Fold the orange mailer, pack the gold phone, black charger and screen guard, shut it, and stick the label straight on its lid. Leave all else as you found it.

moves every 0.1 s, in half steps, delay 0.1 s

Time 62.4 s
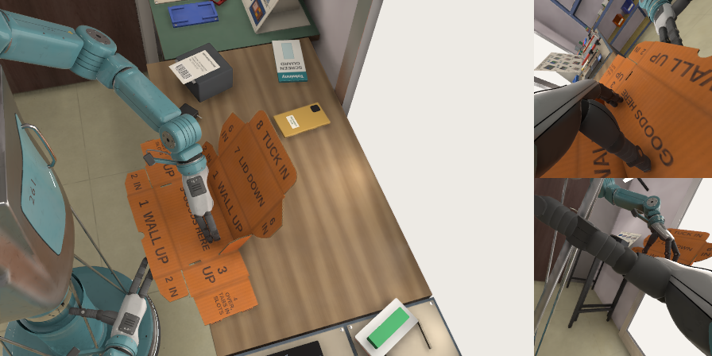C557 R438790355488578562541447574096t622502532i527644597m504653602e385723288 L478765396515599503466503594096t515515622i521395625m504395625e413706465

R503500499 Lt501495502
Lt501494502m500497502
Lt501494502i500500501
Lt501493502i500501501
Lm500496501
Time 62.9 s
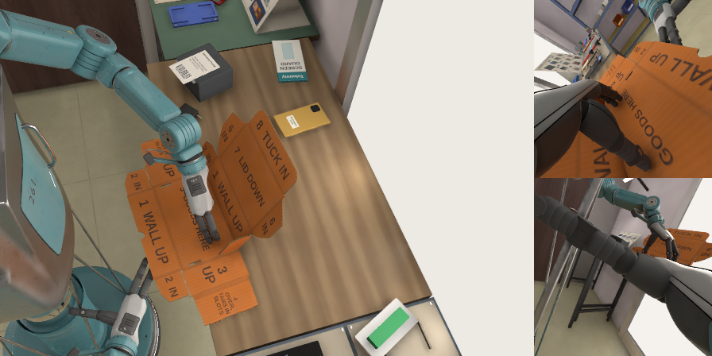C557 R438790355488578562541447574096t622502532i527644597m504653602e385723288 L478765396515599502466503594096t515514622i522392623m504395625e413706465

hold
Lt501493502
R499494497499496502500 Lt501492502
R493480496499490502500
R491468497497488503500
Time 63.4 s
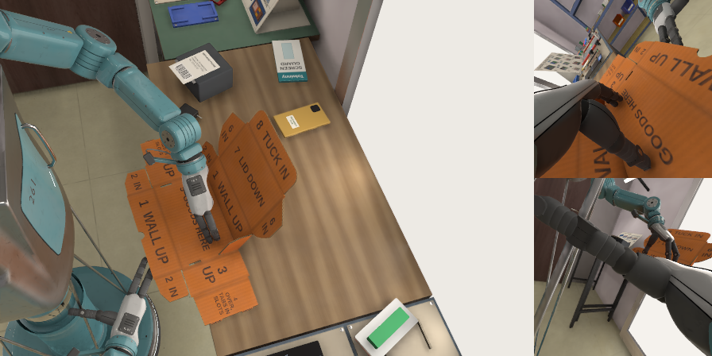C557 R437789355486578561540447575096t622502532i527644597m504653602e385723288 L478765396515599502466503594096t515514622i522394624m504394626e413706465

R492458506494492504500 Lm500496500
R496454513494498506500m501501498 Lt501493501
R500452519496500507500m502504494 Lt501494501
R510454522496498505500m504504494
R513456525494498504500m505507491 Lt502494501i500501500
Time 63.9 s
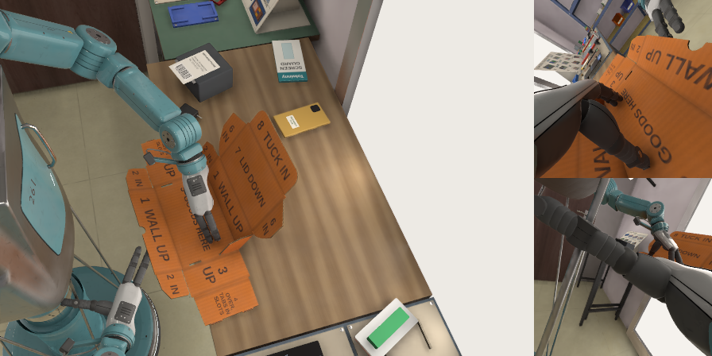C557 R435778357479580556539454580096t622502532i527644597m503650606e383720282 L478765396515599503466502594096t514513622i522393624m504393625e413706465

R519456525493500508500m506510488 Lt502495501
R522454522491500516500m504509489 Li499501500
R528454518487502521500m500507492 Lm500498501
R531456514484504524500m496506493 Lt503495501
R534462518482508528500m491504495 Lm501499501
